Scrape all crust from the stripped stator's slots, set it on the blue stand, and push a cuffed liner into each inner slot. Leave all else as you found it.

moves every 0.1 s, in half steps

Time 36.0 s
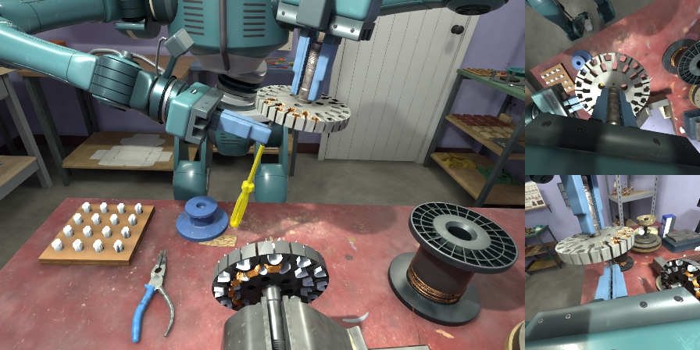C532 R505546348596528491492494400003e384517382 L516531351486599501580512441017e586493388

R499496521489496483500e489548517 L497490503497516503500
R503494511477492469500e494604531 L499490501494528503500
R501498504479494473500 L500492497496522501500
hold
R499496504
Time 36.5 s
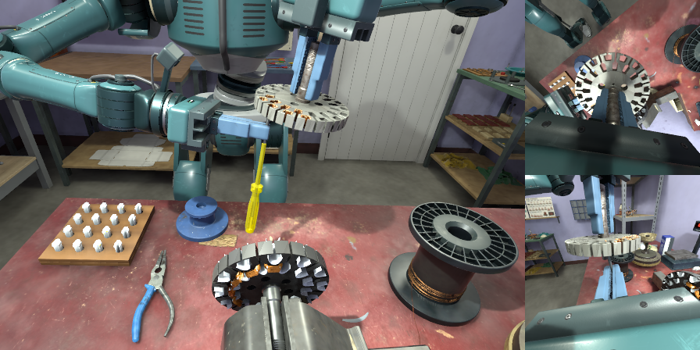C532 R505545350599511491493483402003e382533387 L515531352485599502570512430017e586494388

hold
hold
R503482503
R506468503
R503488506
R497524506
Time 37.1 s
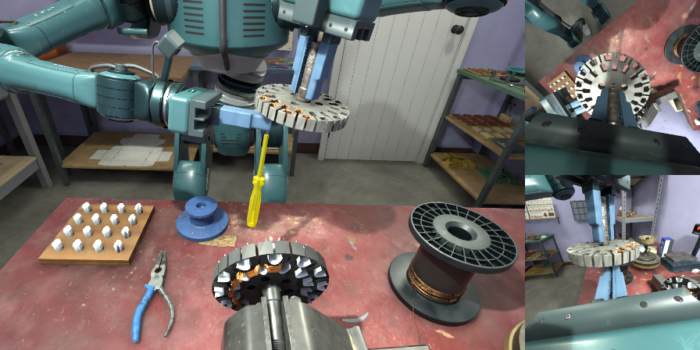C532 R505542349599511491493483402003e382530386 L515531352485599502570512430017e586494388

R496516504
R500476503
R497482503
R490520504499500499500
R494514497500500494500 L500492500501478499500
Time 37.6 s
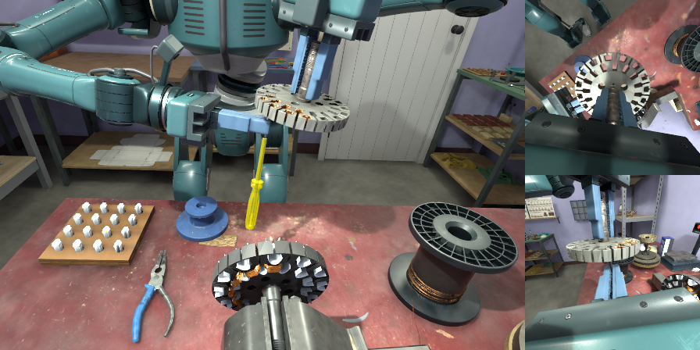C532 R504544350599511491493483402003e382533387 L516531352485599502570512430017e586494388

R509476486503498492500 L500490500504450499500e501486504
R516484482504498490500 L501490499507434499500e501484504
R513522482504500490500 L504490499508434500500e501488504
R506516486503500492500 L501490499506454500500e500490503
R501474493 Le503496503
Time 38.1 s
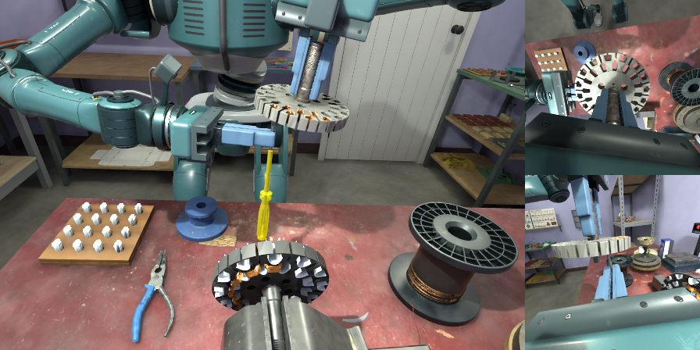C532 R507546345600503491492488401003e387540388 L515531351485599502594515469017e586492389

R496480499
R493518501
R493516501
R501476501
R506478506
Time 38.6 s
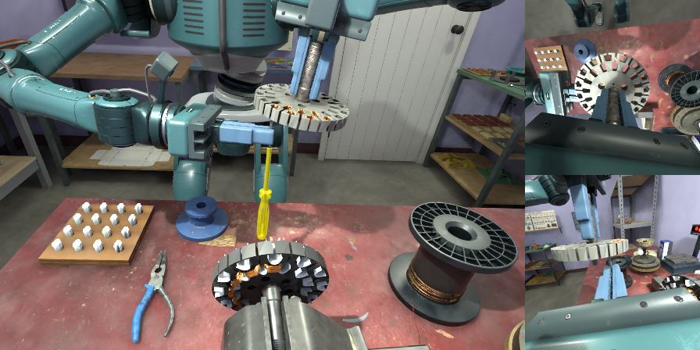C532 R506543344600503491492488401003e387539387 L515530351485599501594515471017e586492389

R503516508
R494528503
R483510494
R493500499
R508500509
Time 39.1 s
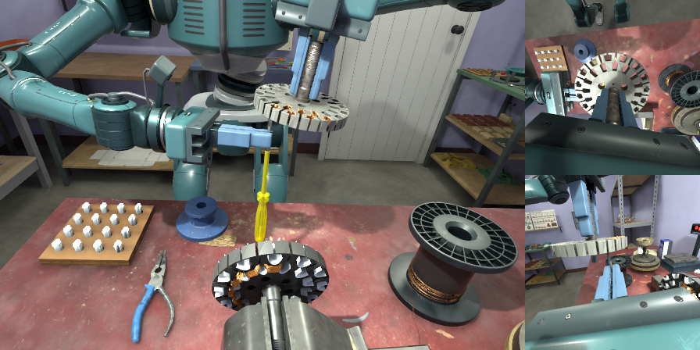C532 R506546344600503491492487401003e387541388 L515530351485599501594515471017e586492389

R506500508
R489498497
R489498506497498503500 L500492500494520500500
R500498525494500506500 L500492500492546500500
R497498534493500510500 L500492500492562500500
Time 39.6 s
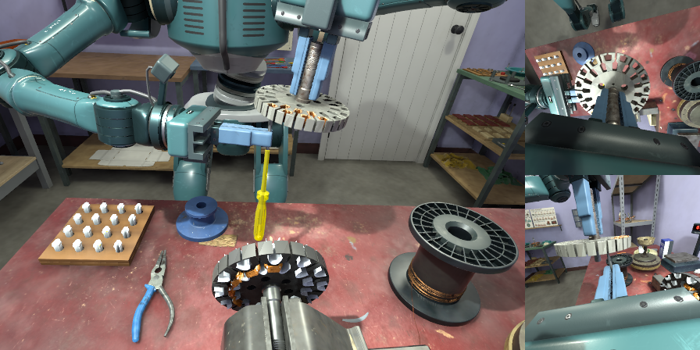C532 R506546346599505491492486401003e386540388 L515531351485599501588513455017e586493389

R480496528494500511500 L500490500490562501500
R487496518 L500488500493542501500
R510500513 Le499492501
R510500507
R490498501499498501500
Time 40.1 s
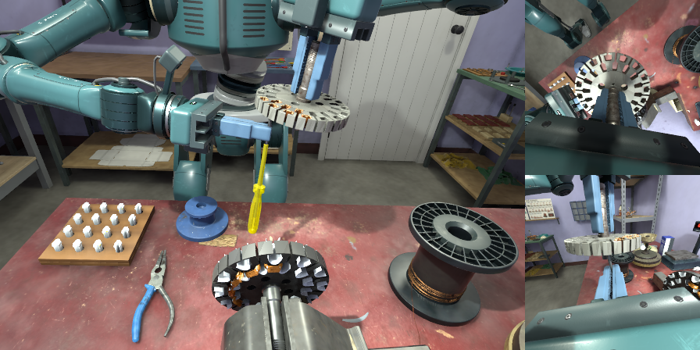C532 R505546350599510491492484402003e383535387 L516531352485599502570512430017e586494388

R486496497 L499490499
R499500493
R507510493
R501518496
R486514494501500499500 L500490503497510500500
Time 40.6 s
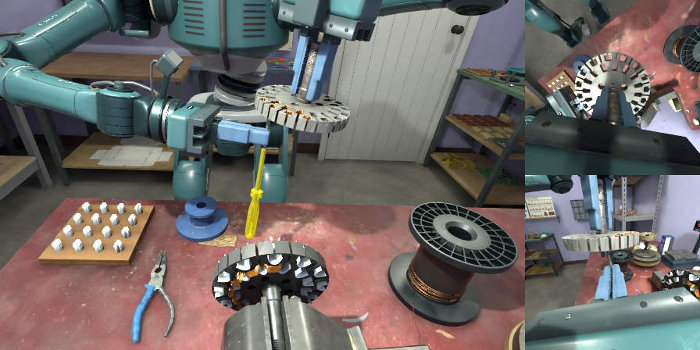C532 R505548348599510491493483402003e383536388 L516531351485599501571511430017e586494388

R476504490500500497500 L499490501496522501500
R480496489 L499490501497520500500
hold
hold
hold
hold
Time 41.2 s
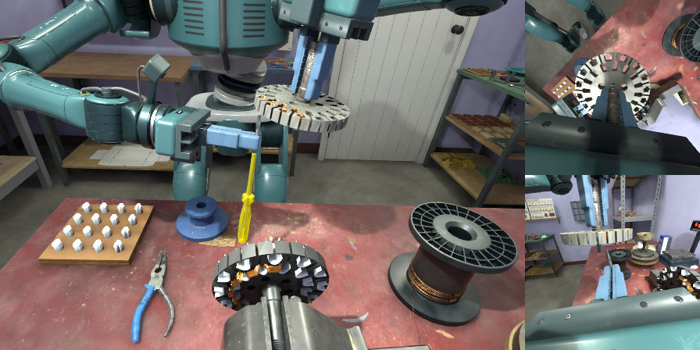C532 R501548347599509491493483402003e382538390 L515531351486599501562510422017e586494388

hold
R500498503 L500490503
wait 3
R501484504
R504470507
R504460510
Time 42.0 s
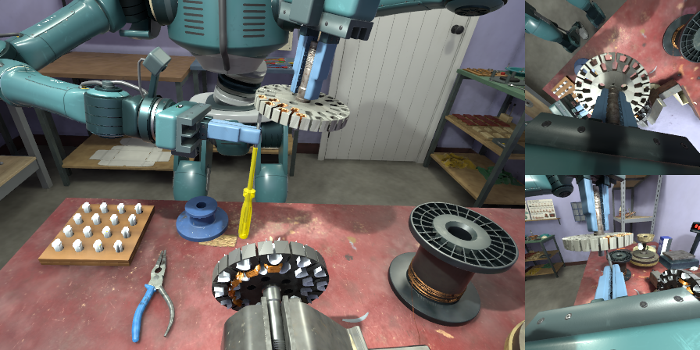C532 R502545347599509491493483402003e381536389 L515531351486599501562510422017e586494388

R500464511e492468491
R497498508e494492500
R494528506
R499510504
R504476501 L500490500499494501500
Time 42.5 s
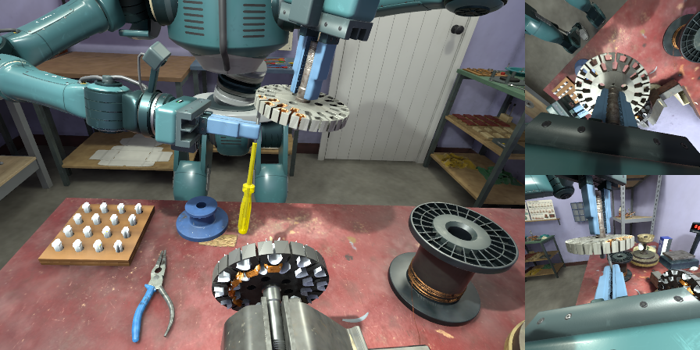C532 R501544348599509491492484402003e380534389 L515531352486599501562510422017e586494388

R506492492501498496500 L500490500501472501500
R506526480503498492500 L503490500506448500500
R510510473506500489500 L501490499508436500500
R518476476504500490500 L501490499508438500500
R514490486501500493500 L503490500504458499500
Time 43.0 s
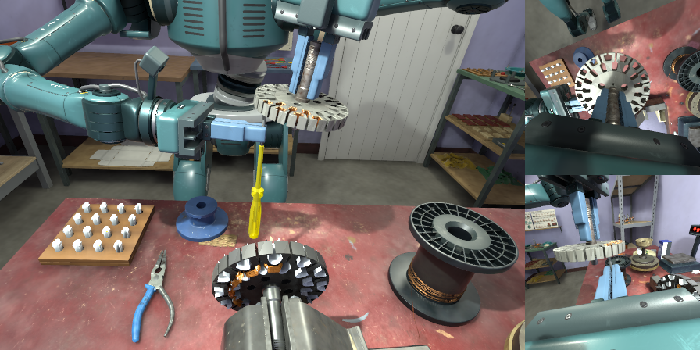C532 R504542343600503492492488401003e385538387 L515530352485599501588514454017e586493389

R501524496 L501490499501482499500
R496508501
R500474503
R504486504
R501522507
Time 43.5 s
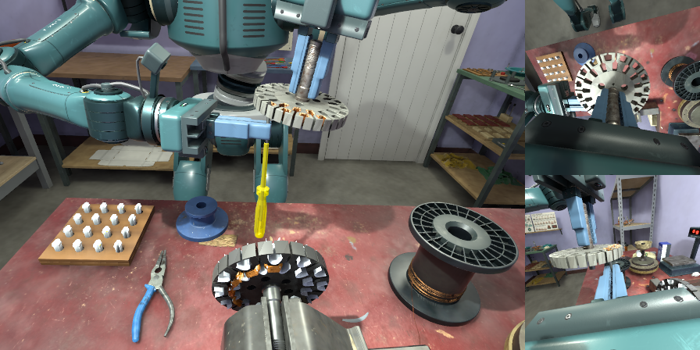C532 R505542342600502491492488401003e387539387 L515530352485599501591514460017e586493389

R492526500
R487510496
R497500503 L503490500
R510500510500500500500
R503500506
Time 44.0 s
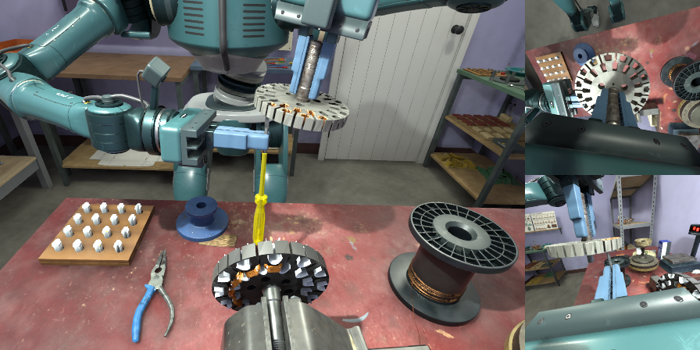C532 R505545342600502491492488401003e387542388 L515530352485599501591514460017e586493389

R487498499 L500492500497504500500
R484498516496500504500 L500492500494536500500e500498500
R489498540493500510500 L501490501490568501500e499500499
R484496541493500510500 L501490501490568501500e499502499
R477496525496498507500 L500490500493546501500e499502499
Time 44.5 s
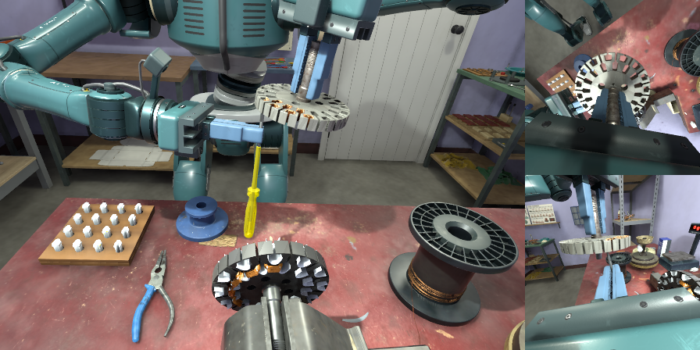C532 R502545347599507490491485402003e382537389 L515530352485599502570512429017e586494388

R491498514 L499490499494522500500
R510500510499498501500
R506500506
R490496501501498504500 L501490499
R492496500511500520500 L499490499500490500500
